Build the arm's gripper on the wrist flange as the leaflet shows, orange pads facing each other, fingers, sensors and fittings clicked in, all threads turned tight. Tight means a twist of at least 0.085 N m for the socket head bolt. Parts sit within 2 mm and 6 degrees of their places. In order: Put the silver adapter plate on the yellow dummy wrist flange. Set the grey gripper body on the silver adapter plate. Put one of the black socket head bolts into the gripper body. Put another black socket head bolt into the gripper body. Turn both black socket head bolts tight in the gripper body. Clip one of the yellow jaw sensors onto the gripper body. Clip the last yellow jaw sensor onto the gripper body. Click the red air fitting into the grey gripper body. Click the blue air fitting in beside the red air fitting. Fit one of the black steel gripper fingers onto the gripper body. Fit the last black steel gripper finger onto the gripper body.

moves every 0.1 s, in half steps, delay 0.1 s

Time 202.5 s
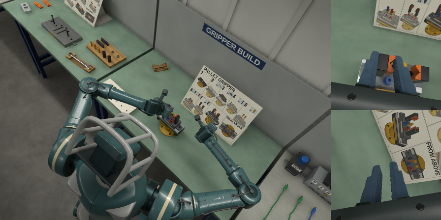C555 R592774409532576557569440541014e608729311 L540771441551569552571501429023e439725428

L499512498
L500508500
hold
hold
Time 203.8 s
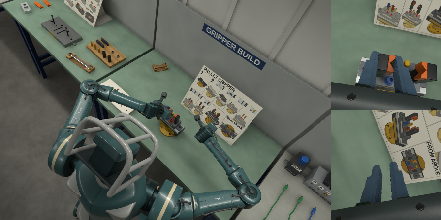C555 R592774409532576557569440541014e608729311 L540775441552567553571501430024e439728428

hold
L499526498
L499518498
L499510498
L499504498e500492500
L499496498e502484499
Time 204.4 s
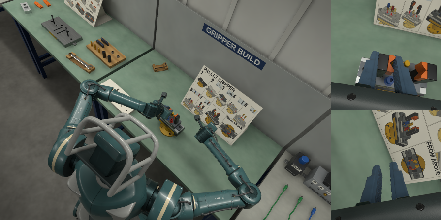C555 R592774409532576557569440541014e608729311 L540775441552567553571500430023e438728428

L499494498
L499490498
hold
hold
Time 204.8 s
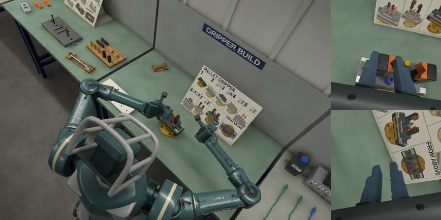C555 R592774409532576557569440541014e608729311 L540774441551568552571500430023e439726428

L500490500500500500511
hold
hold
hold
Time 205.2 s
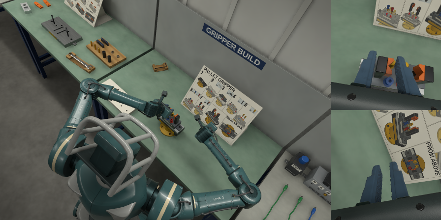C555 R592774409532576557569440541014e608729311 L540772441552568552571500430034e439726428

L496500498
L494490495
L491466492
L489434488
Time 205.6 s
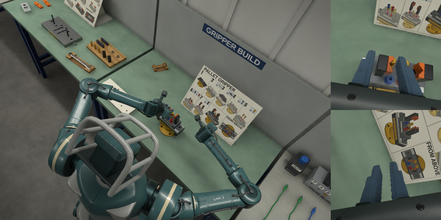C555 R592774409532576557569440541014e608729311 L539771440551568552571500430034e438724428

L491408492
L498392497e496442491
L501400502e502444489
L502428503
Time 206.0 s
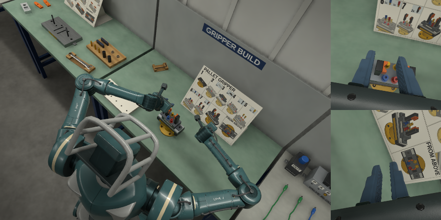C555 R592774409532576557569440541014e608728311 L538750439551568552571500430034e436713426

L502462503
L501484502
hold
hold
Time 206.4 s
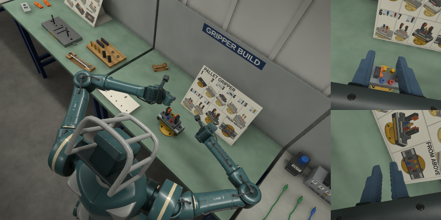C555 R592774409532576557569440541014e608729311 L538742439551569552571500429034e436710426

hold
hold
L500502500
hold
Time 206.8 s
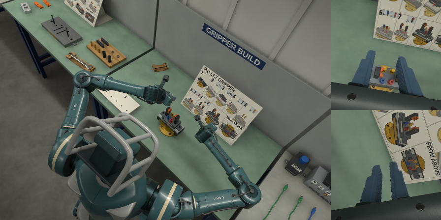C555 R592774409532576557569440541014e608729311 L538742439551569552571500429034e436710426

hold
hold
hold
hold
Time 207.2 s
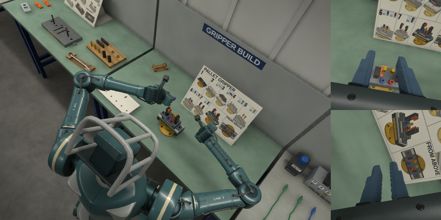C555 R592774409532576557569440541014e608729311 L538743439551569552571500429034e436710426

done
